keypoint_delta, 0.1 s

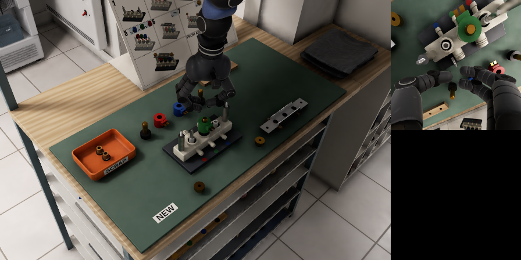R 47 716 780, -4 100 3, -99 -4 -15, 12, tips 0 -18 158, 15 17 160, -15 16 160. Base. Camera 785, 3 72 69, 100 -4 0

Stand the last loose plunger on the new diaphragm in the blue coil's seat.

R500519499503501502494500500t500500500i500500500m500499500 B500500500
